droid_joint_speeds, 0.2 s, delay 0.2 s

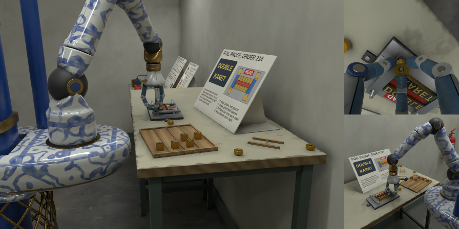R joints -31 24 21 112 -12 47 -42, 335 314 50, 0 -1 -100, -19 98 -1, 19, tips 0 -18 146, 16 7 146, -15 10 146. Torso joints 507. Base. Camera 236 -938 359, 13 96 -26, 99 -14 -2

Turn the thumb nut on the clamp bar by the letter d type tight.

[-0.40, -0.03, -0.47, 0.00, 0.24, -0.02, 2.02, 0.97, 0.000, 0.000, 0.000, -0.005, 0.004, 0.000, -0.005, -0.005, 0.003, 0.000, 0.000, 0.000, 0.00]
